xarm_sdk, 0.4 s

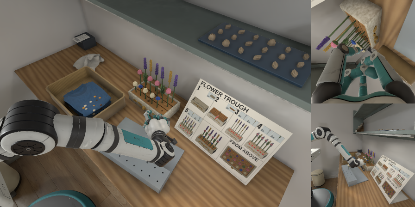R 752 -134 144, 58 74 -35, -76 64 11, 39, tips 0 -24 147, -11 3 116, 18 24 148, -17 23 148, 21 7 90. Base. Camera 379 -506 847, 46 46 -76, 72 -69 2
arm.set_servo_cartesian([752.0, -133.8, 143.9, 162.7, 68.5, -146.4])
arm.set_gripper_position(212)
arm.move_thumb(0.0, -24.4, 146.7)
arm.move_index(-10.9, 3.4, 115.6)
arm.move_middle(17.8, 23.8, 147.9)
arm.move_ring(-17.1, 23.4, 147.6)
arm.move_little(20.6, 6.6, 90.2)
base.move(0.0, 0.0, 0.0)

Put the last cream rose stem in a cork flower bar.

arm.set_servo_cartesian([659.2, -164.8, 172.3, 155.5, 70.6, -162.2])
arm.set_gripper_position(209)
arm.move_thumb(0.0, -23.7, 146.0)
arm.move_index(-13.8, 4.4, 110.7)
arm.move_middle(16.8, 23.4, 146.9)
arm.move_ring(-17.6, 23.8, 147.1)
arm.move_little(20.0, 6.9, 93.6)
base.move(0.2, 0.0, 0.0)
